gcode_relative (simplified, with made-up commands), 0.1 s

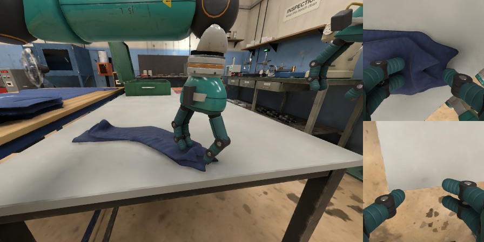R 480 -339 146, 18 1 -98, 97 18 18, 44, tips 0 -31 146, 12 30 146, -12 30 147. L 425 -31 24, 4 5 -100, -73 -68 -7, 44, tips 0 31 145, 12 -30 146, -12 -30 147. Base. Head 0 20. Camera 187 0 174, 94 0 -34, 0 -100 0

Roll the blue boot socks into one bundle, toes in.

T1 G91 G1 X0.0 Y0.0 Z0.0 A0.0 B0.0 C0.0 S44.2
T2 G91 G1 X0.1 Y0.1 Z-2.4 A0.0 B0.0 C0.0 S44.6
